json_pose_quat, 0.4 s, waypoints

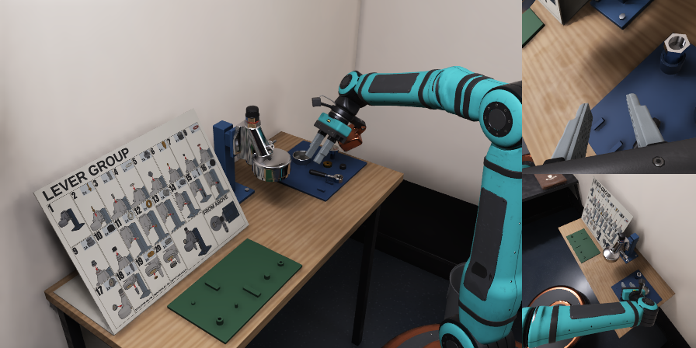R 634 71 100, -1 65 -76, 97 -17 -16, 41. Base. Camera -399 919 906, 70 -45 -55, -55 -84 -1
{"arm": {"position": [0.634, 0.071, 0.100], "rotation": [0.274, -0.735, -0.583, -0.210], "gripper": 0.041}, "base": [0.000, 0.000, 0.000]}

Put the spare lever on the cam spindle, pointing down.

{"arm": {"position": [0.604, 0.018, 0.064], "rotation": [0.076, -0.929, -0.360, -0.040]}}
